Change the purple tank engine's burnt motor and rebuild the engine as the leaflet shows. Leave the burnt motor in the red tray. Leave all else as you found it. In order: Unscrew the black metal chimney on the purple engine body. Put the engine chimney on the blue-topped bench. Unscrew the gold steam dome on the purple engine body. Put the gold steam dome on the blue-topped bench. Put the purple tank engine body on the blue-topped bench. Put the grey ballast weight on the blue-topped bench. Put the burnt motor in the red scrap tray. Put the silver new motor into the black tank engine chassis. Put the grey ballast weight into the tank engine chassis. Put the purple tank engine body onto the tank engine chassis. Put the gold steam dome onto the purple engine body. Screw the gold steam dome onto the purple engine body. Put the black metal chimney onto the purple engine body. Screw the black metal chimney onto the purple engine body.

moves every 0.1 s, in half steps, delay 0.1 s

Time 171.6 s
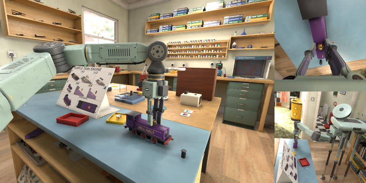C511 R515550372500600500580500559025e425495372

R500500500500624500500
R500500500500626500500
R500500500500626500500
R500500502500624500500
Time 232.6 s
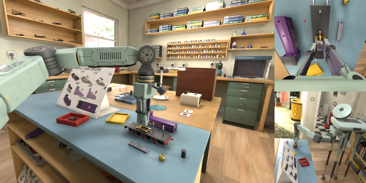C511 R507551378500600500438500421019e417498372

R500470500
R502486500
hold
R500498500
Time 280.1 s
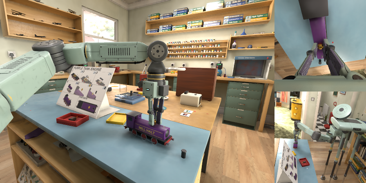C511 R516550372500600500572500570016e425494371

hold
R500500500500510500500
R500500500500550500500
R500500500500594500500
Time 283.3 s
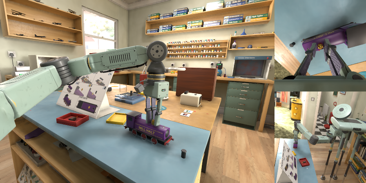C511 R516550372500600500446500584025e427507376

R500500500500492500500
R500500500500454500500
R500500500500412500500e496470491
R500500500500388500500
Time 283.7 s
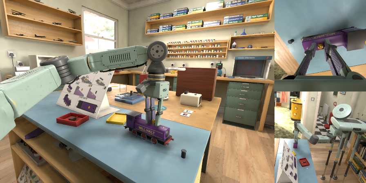C511 R516550372500600500430500571025e427506376

R500500500500384500500
R500500502500386500500
R500500502500384500500
R500500502500382500500
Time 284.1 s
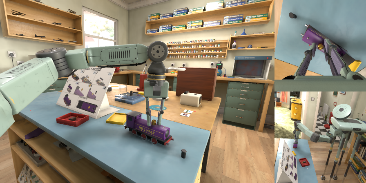C511 R516550372500600500400500496025e426499373

R500500500500384500500e498494498
R500500500500386500500
R500500500500384500500e499510504
R500498500500384500500
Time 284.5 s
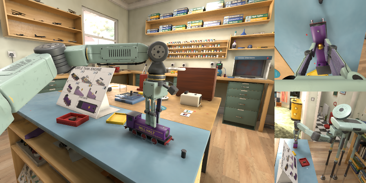C511 R516550372499600500435500424025e426496372

R500500500500384498500e500504502
R500500500500386500500e498504502
R500500500500384500500e498502502
R500500500500382500500e500506502
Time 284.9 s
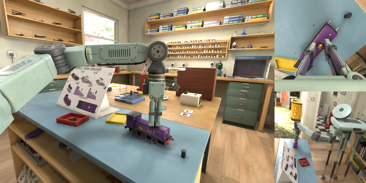C511 R516550372500600500512500401025e426496372

R498500500500384500500
R498502500500384500500e498498500
R500500500500382500500e500498500
R502500498500386500500e500500500
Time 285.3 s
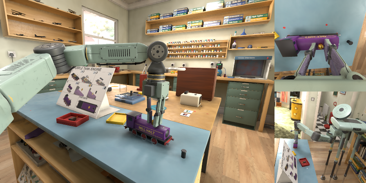C511 R515550372500600500582500442025e425496372

R500500498500386500500e500502500
R500498500500386500500e498496498
R500500500500382500500e500506502
R500500500500382500500e500500500
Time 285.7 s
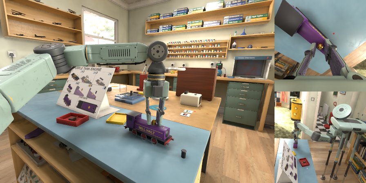C511 R516550372500600500598500521025e425496372

R500500498500394500500
R500500500500430500500
R500500500500470500500
hold
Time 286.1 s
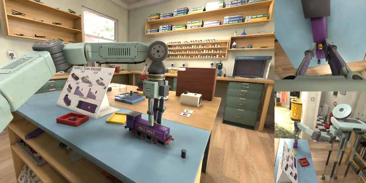C511 R516550371500600500567500574025e425494371

R500500500500500500475
hold
hold
hold
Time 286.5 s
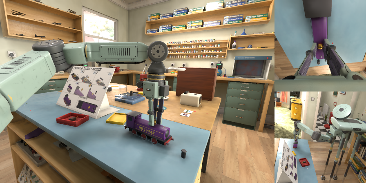C511 R516550371500600500567500574017e425493371

hold
hold
hold
hold
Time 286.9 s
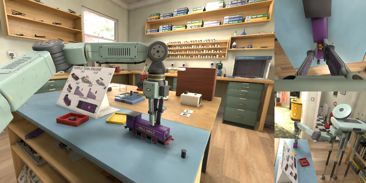C511 R516550371500600500567500574015e425493371

hold
hold
R500500500500546500500
R500500500500592500500
R500500500500616500500
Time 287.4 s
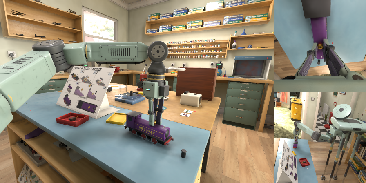C511 R516550371500600500574500567015e425494371

R500500500500616500500
R500500500500614500500e504538513
R500500500500616500500
R500500500500616500500
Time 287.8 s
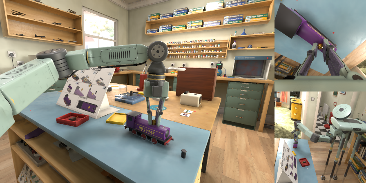C511 R516550372500600500600501492015e426501374

R500500500498612500500
R500500500498616500500e500500500
R502500500500616500500
R502500500500614500500e498506502
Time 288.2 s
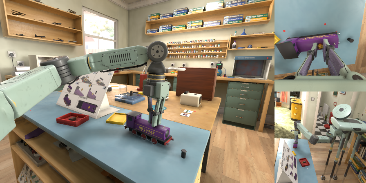C511 R516550372500600500562500421015e427505375

R502500500500616500500e498498500
R502500500500614500500
R502500500500614500500
R500502500500616500500e498498500
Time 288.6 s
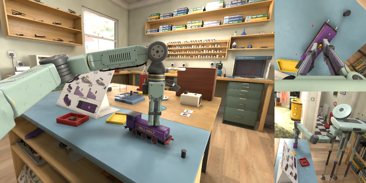C511 R516550372500600500485500401015e427505375

R500504500500614500500
R500506500500616500500e498508502
R500506500500616500500e498494498
R500508500500614500500
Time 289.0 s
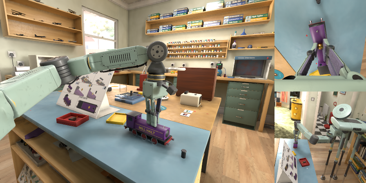C511 R516550372500600500417500444015e427507376

R500508500500608502500
R500508500500586502500
R500508500500560500500e500492498
R500508500500546500500e493478495
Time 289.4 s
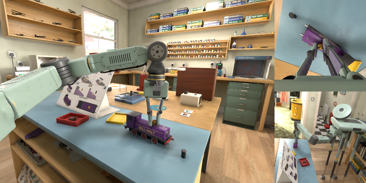C511 R516550372500600500402500519015e427507376

R500508500500542500500e499484496
R500508500500542500500e500502500
R500508500500538500500e502510502
R500500500500500500500
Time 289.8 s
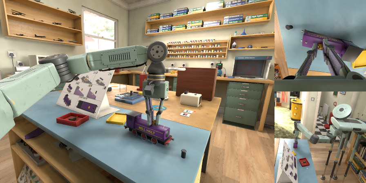C511 R516550372500600500410500544015e427505375

hold
hold
R500500500
hold
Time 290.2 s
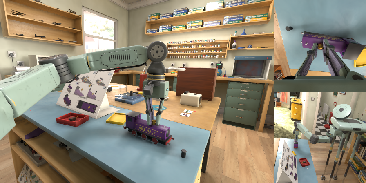C511 R516550372501600500410501544015e427505375

R500500500500498500512
hold
hold
hold
hold
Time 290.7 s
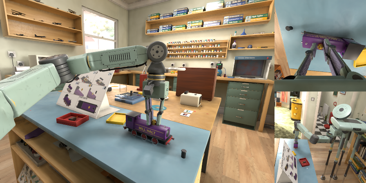C511 R516550372501600500410501544025e427505375

hold
R500488500
R500476500
R503468496500494500500
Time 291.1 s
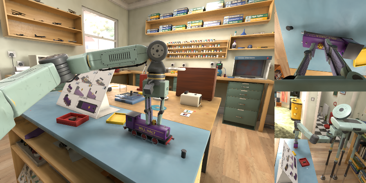C511 R516549372501600500410501544027e427504375

R508468491500482500500
R518480481500462500500
R528494471500444500500
R534506464500430500500
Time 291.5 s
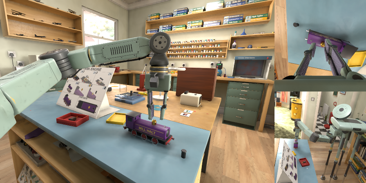C511 R519544368501600500402501520027e430499373

R538512461500420500500
R539516459498416500500
R539520459498416500500e540494495
R538522461498416500500e543506498
